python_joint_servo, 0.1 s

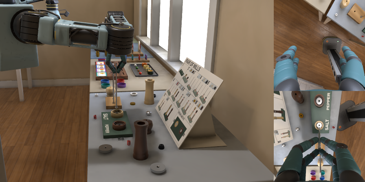R joints 80 44 -76 109 -95 99 93, 445 -147 232, 0 0 -100, -87 49 0, 1, tips 19 -9 131, 19 9 131, -19 5 131, -19 -7 131. L joints 136 79 -114 126 -71 102 -42, 355 300 341, 0 0 -100, 0 -100 0, 112, tips 19 66 131, 19 -66 131, -19 -66 131, -19 66 131. Torso joints 753. Base. Camera -269 -1203 542, 59 75 -31, 79 -62 1
right.servo_j([1.388, 0.761, -1.321, 1.897, -1.656, 1.728, 1.629])
right.gripper.move(0.001)
right.move_thumb(0.019, -0.009, 0.131)
right.move_index(0.019, 0.009, 0.131)
right.move_middle(-0.019, 0.005, 0.131)
right.move_ring(-0.019, -0.007, 0.131)
left.servo_j([2.374, 1.372, -1.992, 2.201, -1.231, 1.780, -0.738])
left.gripper.move(0.112)
left.move_thumb(0.019, 0.066, 0.131)
left.move_index(0.019, -0.066, 0.131)
left.move_middle(-0.019, -0.066, 0.131)
left.move_ring(-0.019, 0.066, 0.131)
torso.move(0.753)
base.move(0.000, 0.000, 0.000)

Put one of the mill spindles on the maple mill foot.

right.servo_j([1.380, 0.784, -1.321, 1.919, -1.657, 1.725, 1.628])
right.gripper.move(0.000)
right.move_thumb(0.019, -0.003, 0.129)
right.move_index(0.019, 0.000, 0.127)
right.move_middle(-0.019, -0.002, 0.128)
right.move_ring(-0.019, 0.000, 0.127)
